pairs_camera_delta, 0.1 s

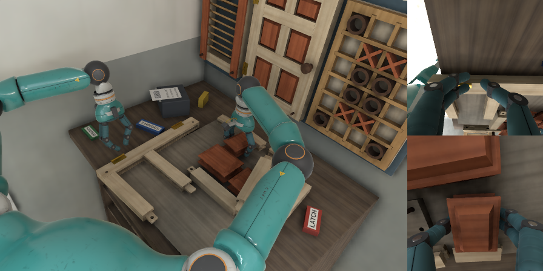R 121 37 1068, -5 76 65, -59 -54 59, 68, tips 0 -43 145, 12 42 147, -12 42 146. L -269 26 996, 18 89 43, 72 -41 56, 18, tips 0 18 146, 12 -17 147, -12 -17 147. Base. Camera 742, 6 -76 -65

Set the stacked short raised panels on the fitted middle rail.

R: position x=+0 y=+0 z=+0 grip=-21 thumb thumb_x=+0 thumb_y=+16 thumb_z=-2 index index_x=+0 index_y=-12 index_z=-1 middle middle_x=+0 middle_y=-12 middle_z=-1 | L: grip=+1 thumb thumb_x=+0 thumb_y=+0 thumb_z=+0 index index_x=+0 index_y=+0 index_z=+0 | base forward=+0 left=+0 turn_left=+0.0
